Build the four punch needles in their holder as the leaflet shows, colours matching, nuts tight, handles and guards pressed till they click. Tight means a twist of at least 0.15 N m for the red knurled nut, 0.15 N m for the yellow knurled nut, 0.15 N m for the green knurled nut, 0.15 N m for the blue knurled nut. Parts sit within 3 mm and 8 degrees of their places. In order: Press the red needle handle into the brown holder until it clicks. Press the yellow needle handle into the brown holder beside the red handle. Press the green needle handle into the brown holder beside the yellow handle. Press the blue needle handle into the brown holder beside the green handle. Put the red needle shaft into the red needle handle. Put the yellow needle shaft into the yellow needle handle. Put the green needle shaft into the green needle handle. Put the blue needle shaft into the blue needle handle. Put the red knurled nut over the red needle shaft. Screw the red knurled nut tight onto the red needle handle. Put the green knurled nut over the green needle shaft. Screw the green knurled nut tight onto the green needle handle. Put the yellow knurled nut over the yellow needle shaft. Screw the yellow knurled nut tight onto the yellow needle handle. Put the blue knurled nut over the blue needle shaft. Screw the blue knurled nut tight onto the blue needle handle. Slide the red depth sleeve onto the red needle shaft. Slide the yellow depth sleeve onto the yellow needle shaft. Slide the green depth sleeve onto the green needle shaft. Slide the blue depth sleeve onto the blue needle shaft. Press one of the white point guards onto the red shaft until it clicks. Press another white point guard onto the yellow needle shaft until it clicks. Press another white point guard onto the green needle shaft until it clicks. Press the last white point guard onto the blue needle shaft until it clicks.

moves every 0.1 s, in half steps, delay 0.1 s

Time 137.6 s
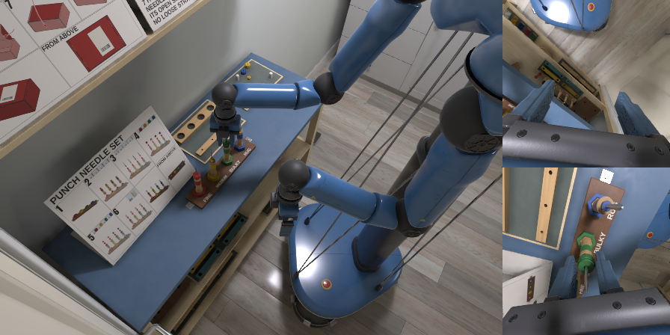C556 R486755443500600500600500498030e565700455 L530743367500600500498500400094e605706350

R500498500500392500500
R500500500500392500500
R502500500500392500500
R500500500500392500500
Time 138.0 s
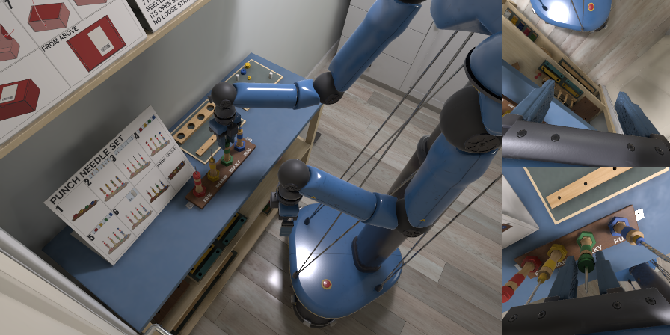C556 R486755443500600500569500573030e565699455 L530743367500600500498500400094e605706350

R500500500500400500500
R500498500500438500500
hold
hold
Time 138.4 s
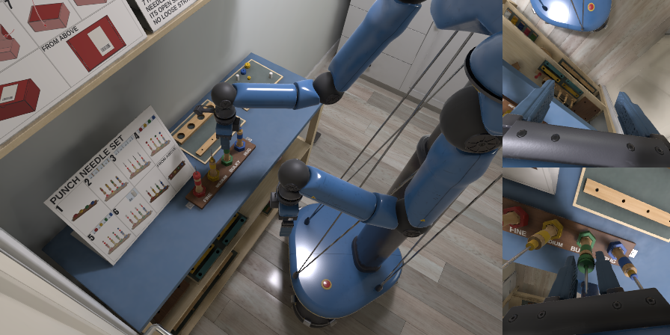C556 R486755443500600500508500600030e565699455 L530743367500600500498500400094e605706350

R500500500500500502482
hold
hold
hold
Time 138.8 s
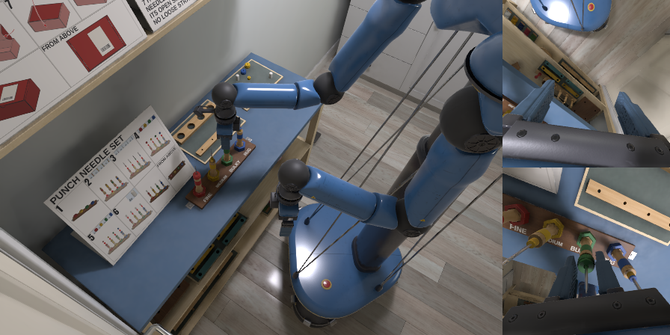C556 R486755443499600500506500600030e566700455 L530743367500600500498500400094e605706350

hold
hold
R500500500500508500500
R500500500500546500500
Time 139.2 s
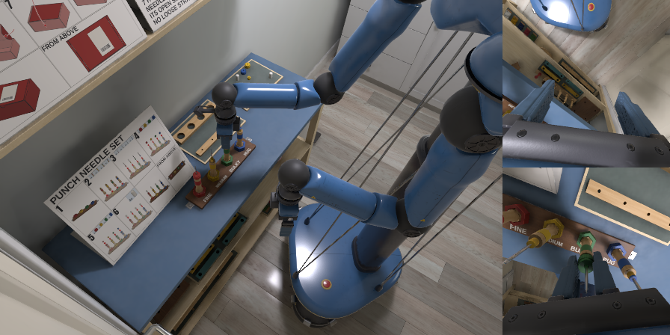C556 R486755443499600500506500600024e566700455 L530743367500600500498500400094e605706350

R500500500500588500500
R500500500500606500500
R500500500498608500500
R500500500498608500500
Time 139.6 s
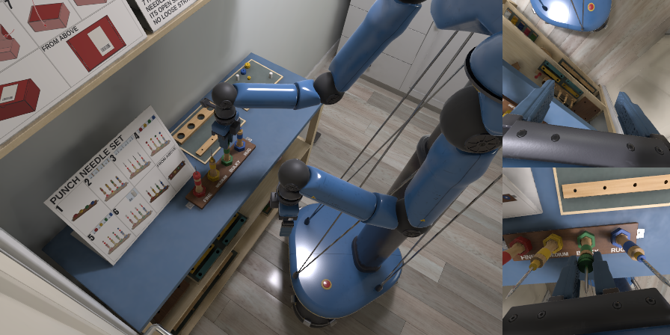C556 R486755443499600500559500581024e565700455 L530743367500600500498500400094e605706350

R500500500500608500500
R500500500500608500500
R500500500498608500500
R500500500498608500500
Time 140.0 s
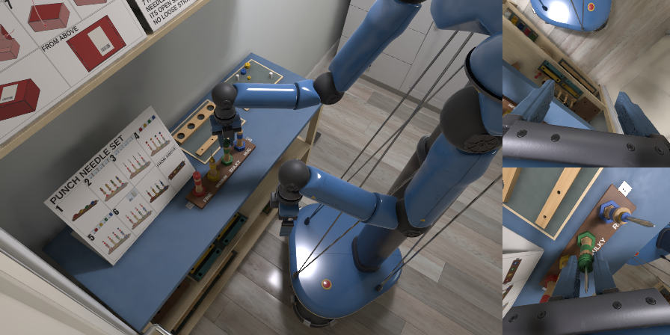C556 R486755443500600500599500511024e565700455 L530743367500600500498500400094e605706350

R500500500500608500500
R502500500500608500500
R502500500500608500500
R500500500500608500500
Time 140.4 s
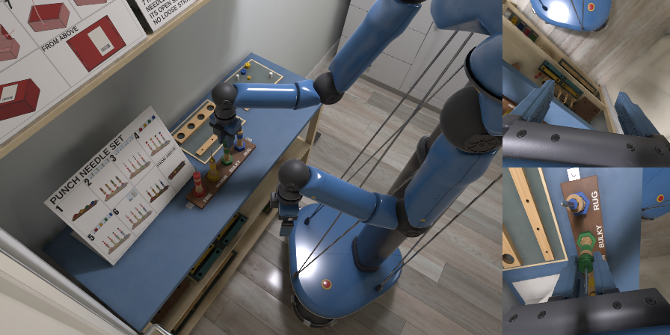C556 R486755443500600500575500434024e565700455 L530743367500600500498500400094e605706350

R500500500500608500500
R502500500498608500500
R502500500498608500500
R500500500500610500500
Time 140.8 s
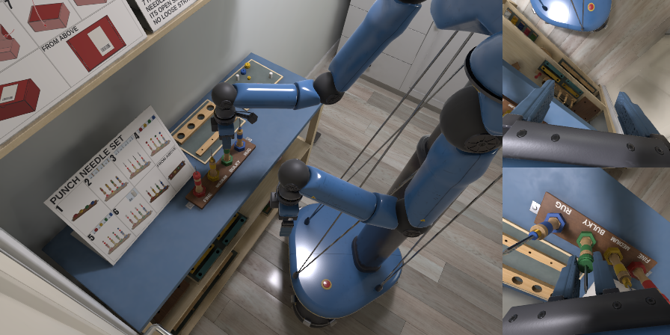C556 R486755443500600500501500400024e565700455 L530743367500600500498500400094e605706350

R500500500500608500500
R502500500500608500500
R502500500498608500500
R500500500498608500500
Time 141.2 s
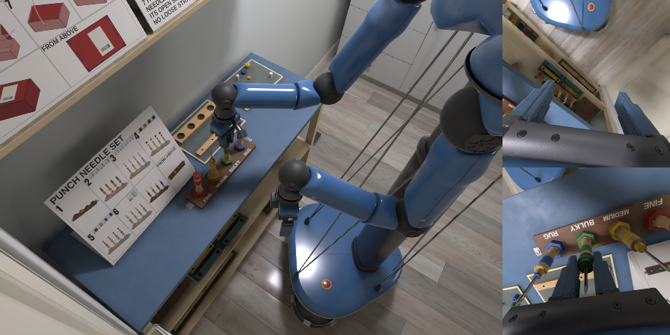C556 R486755443500600500426500433024e565700455 L530743367500600500498500400094e605706350

R500500500500608500500
R502500500500608500500
R502500500500608500500
R500500500500608500500
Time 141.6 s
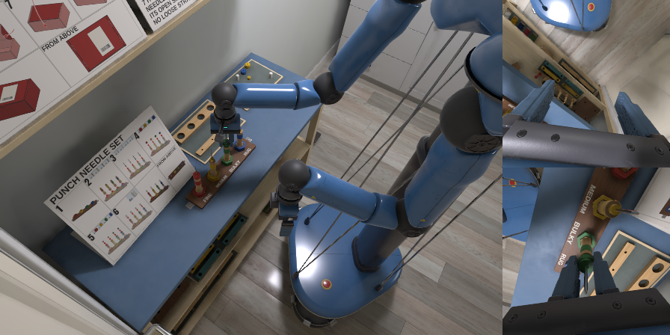C556 R486755443500600500400500510024e565700455 L530743367500600500498500400094e605706350

R500500500500610500500
R500500500500608500500
R500500500500600500500
R500500500500562500500
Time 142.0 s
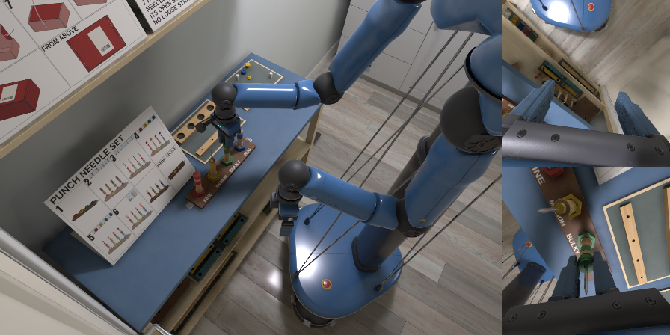C556 R486755443500600500440500580024e565699455 L530743367500600500498500400094e605706350

R500500500500520500500
hold
hold
R500500500500500500510
R500500500500500500507
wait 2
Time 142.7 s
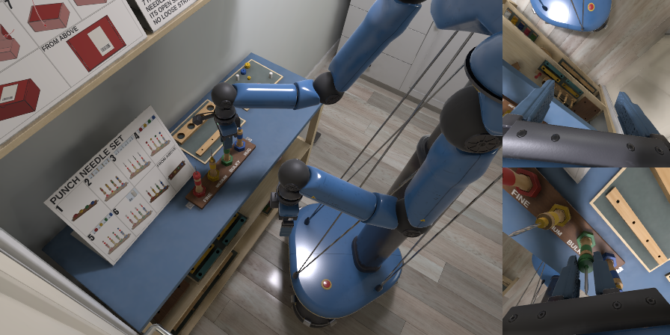C556 R486755443500600500465500594024e565699455 L530743367500600500498500400094e605706350

hold
hold
R502498500500476500500
R502498500500430500500
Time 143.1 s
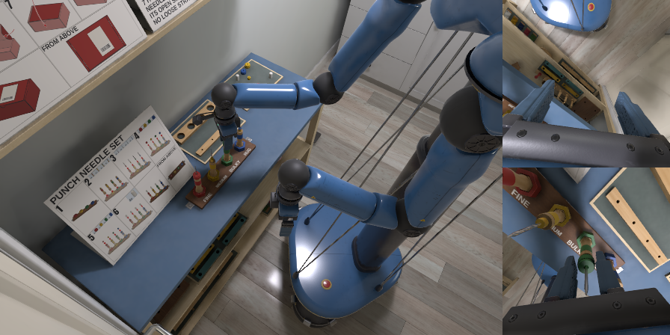C556 R486755443500600500465500594031e565699455 L530743367500600500498500400094e605706350

R500500500500402500500
R500500500500394500500
R500500500500392500500
R500500500500392500500
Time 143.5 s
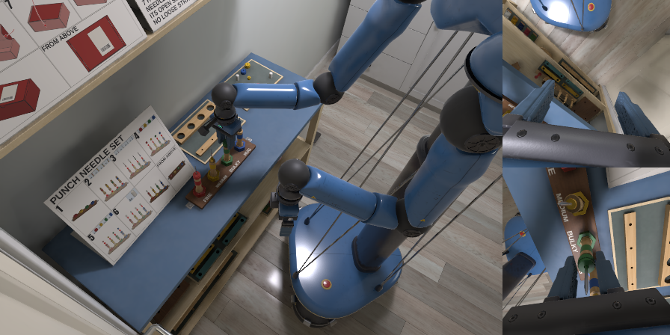C556 R486755443500600500415500552031e565700455 L530743367500600500498500400094e605706350

R500500500500392500500
R500500500500392500500
R500498500500392500500
R502498500500392500500
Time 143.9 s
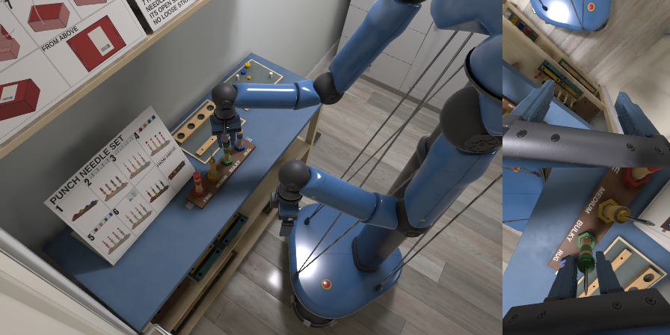C556 R486755443500600500404500471031e565700455 L530743367500600500498500400094e605706350

R502500500500392500500
R500500500500392500500
R500500500500392500500
R500500500500392500500
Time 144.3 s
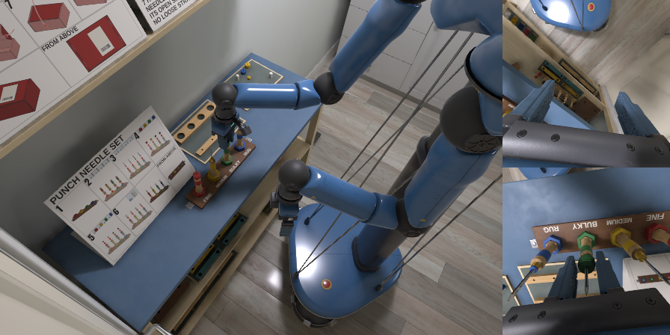C556 R486755443500600500457500410031e566700455 L530743367500600500498500400094e605706350

R500500500500392500500
R500498500500392500500
R500498500500392500500
R500500500502392500500
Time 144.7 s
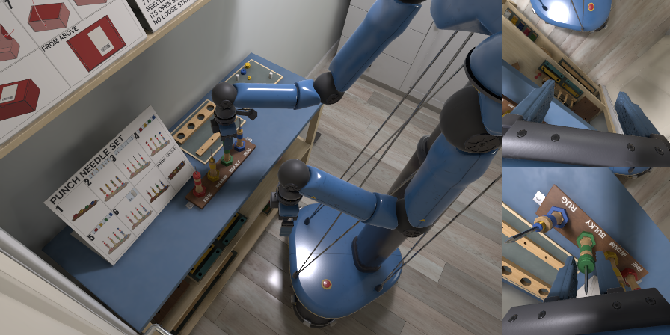C556 R486755443500600499538500408031e565700455 L530743367500600500498500400094e605706350

R500500500502392500500
R500500500500392500500
R500500500500392500500
R500500500500392500500
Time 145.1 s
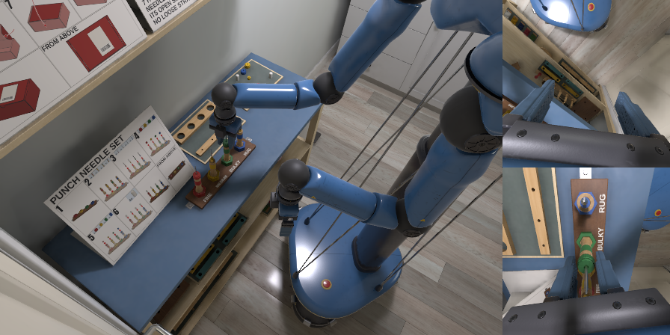C556 R486755443500600500594500467031e565700455 L530743367500600500498500400094e605706350

R500498500500392500500
R500498500500392500500
R500500500500392500500
R502500500500392500500
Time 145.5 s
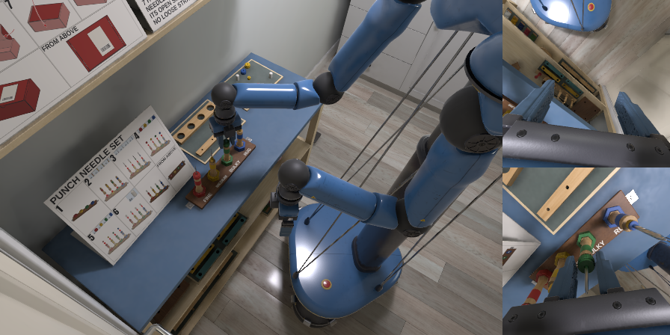C556 R486755443500600500588500548031e565699455 L530743367500600500498500400094e605706350

R502498500500392502500
R500498500500392502500
R500500500500416500500
R500500500500460500500
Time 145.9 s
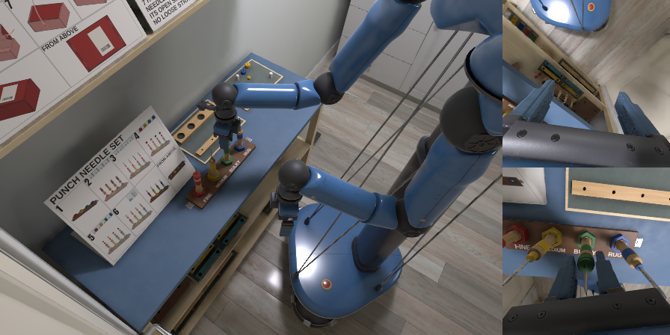C556 R486755443499600500524500597031e566700455 L530743367500600500498500400094e605706350

hold
hold
R500500500500502500481
hold
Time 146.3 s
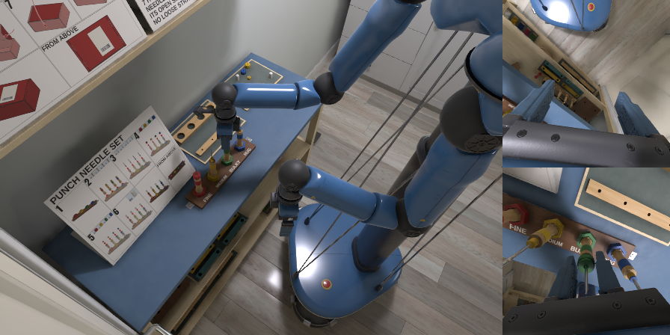C556 R486755443500600500506500600031e566700455 L530743367500600500498500400094e605706350

hold
hold
hold
hold
R502500500500524500500
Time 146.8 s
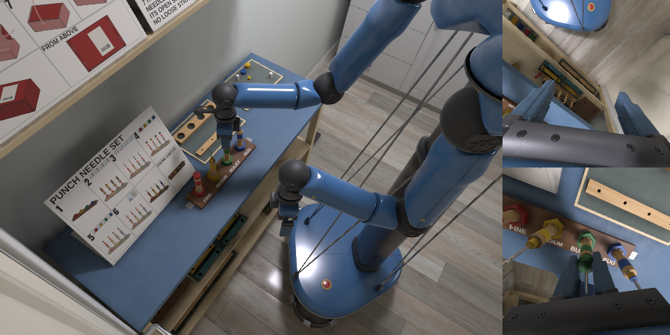C556 R486755443500600500507500600022e565700455 L530743367500600500498500400094e605706350

R502500500500568500500
R500500500500598500500
R500500500500608500500
R502500500500608500500
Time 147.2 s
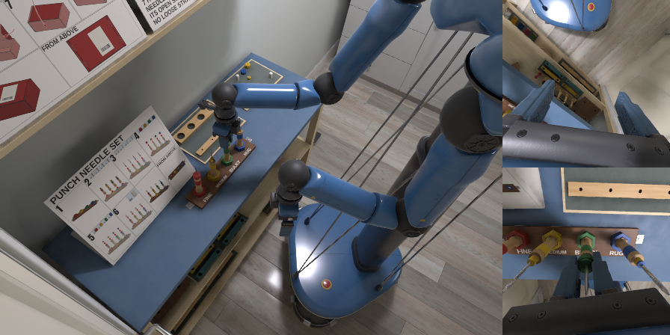C556 R486755443500600500549500587022e565700455 L530743367500600500498500400094e605706350

R502500500500608500500
R500500500498608500500
R500500500498608500500
R500500500500608500500
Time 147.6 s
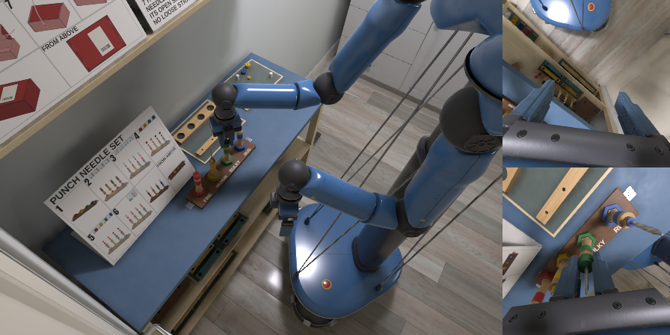C556 R486755443500600500598500521022e566700455 L530743367500600500498500400094e605706350

R500500500500608500500
R500500500498608500500
R500500500498610500500
R500500500500608500500
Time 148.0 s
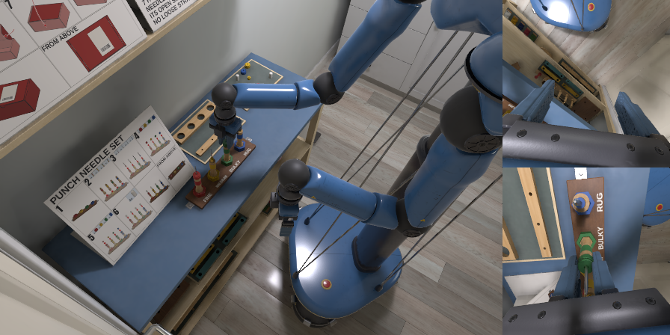C556 R486755443500600500581500442022e565700455 L530743367500600500498500400094e605706350

R500500500500608500500
R500500500500608500500
R500500500500610500500
R500500500500608500500
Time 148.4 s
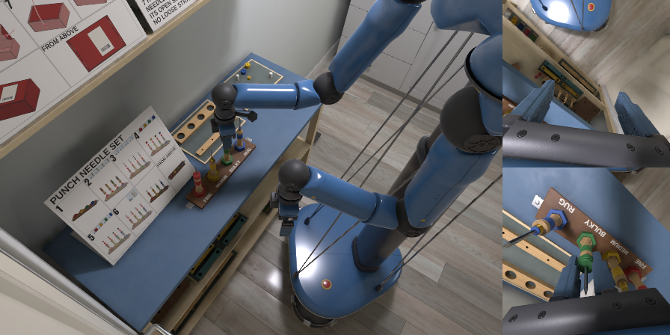C556 R486755443500600500511500401022e565699455 L530743367500600500498500400094e605706350

R500500500498608500500
R502500500500608500500
R502500500500608500500
R500500500500608500500
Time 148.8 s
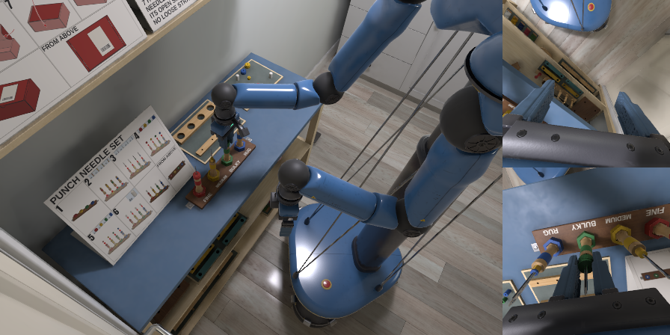C556 R486755443500600500434500425022e565699455 L530743367500600500498500400094e605706350

R500500500500608500500
R500500500500608502500
R500500500500610500500
R500500500500610500500
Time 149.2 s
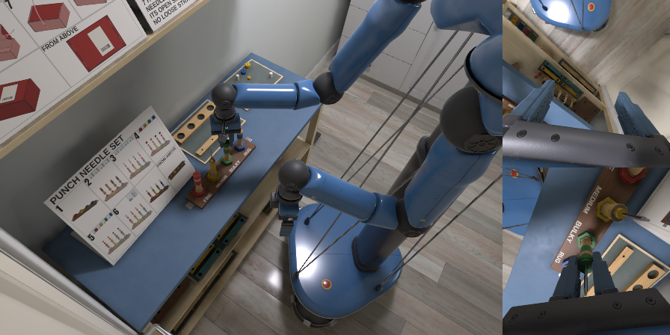C556 R486755443500600500400500499022e565700455 L530743367500600500498500400094e605706350

R502500500500608500500
R502500500500608500500
R500500500500608500500
R500500500500582500500
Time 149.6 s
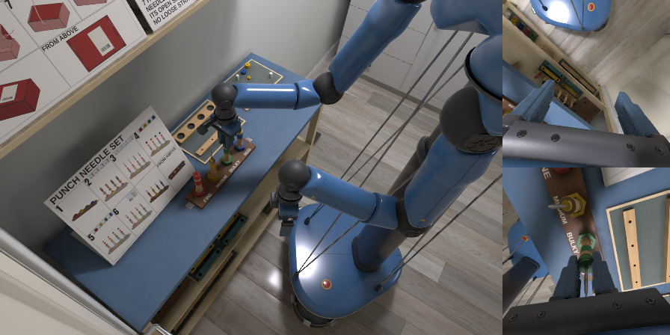C556 R486755443500600500433500574022e565700455 L530743367500600500498500400094e605706350

R502500500500540500500
hold
hold
R500500500500498500510
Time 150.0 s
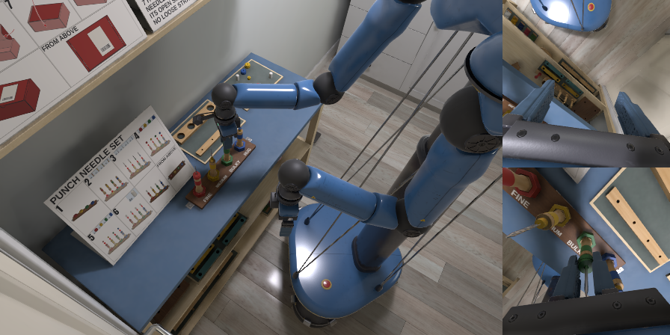C556 R486755443500600500465500594022e565700455 L530743367500600500498500400094e605706350

R500500500500498500508
hold
hold
R500498500500492500500
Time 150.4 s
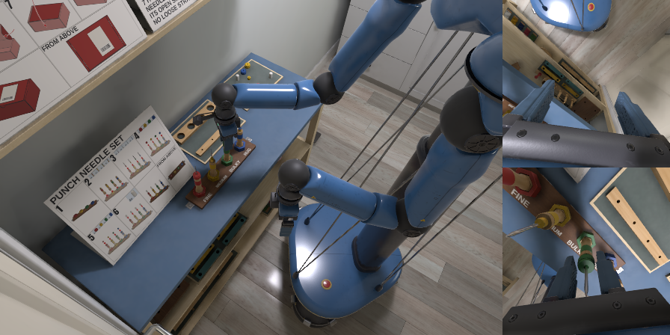C556 R486756443500600500465500594032e565700455 L530743367500600500498500400094e605706350

R500498500500454500500
R500500500500414500500
R500500500500396500500
R500498500500392500500
